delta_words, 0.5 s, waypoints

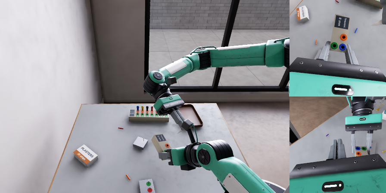R 147 504 546, 51 41 -76, -74 -24 -63, 2. L 87 571 471, -49 67 55, 86 27 44, 40. Base. Camera 688, 1 57 82, 100 -1 0

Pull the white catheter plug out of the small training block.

R right 47 down 65 away 124 tipaway 22 tipleft 12 close 1 L left 92 down 46 away 30 tipaway 4 ccw 31 tipright 12 close 40 B500500500
